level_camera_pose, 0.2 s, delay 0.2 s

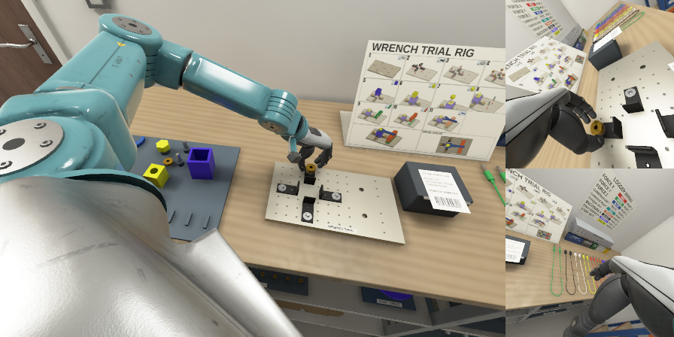R 549 175 22, 0 100 1, 76 0 64, 96, tips 15 -12 123, 21 106 124, 4 106 125. L 159 470 413, 3 100 1, -93 4 -36, 32, tips 15 -23 124, 24 -70 125, 6 -71 125. Base. Head 50 50. Camera 519, 0 76 65, 100 0 0
R637544255500600501576500564096t500500500i500500500m500500500 L540617353503600501407504464032t500500500i500500500m500500500 B500500500 E500500

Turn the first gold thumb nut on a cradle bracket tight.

L540617353502600504458504409032i500501500 E499500
